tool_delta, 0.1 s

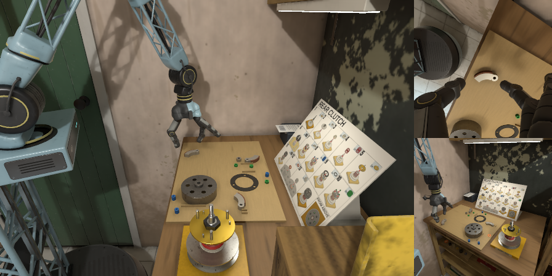R -97 490 933, 1 100 0, 92 0 38, 76, tips 0 -51 176, 30 124 157, 0 48 178, -30 125 157. Camera 570, -2 46 89, 100 4 0

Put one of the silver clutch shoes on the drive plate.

R508501518499501492501t500499500i500500500m500500500r500501500
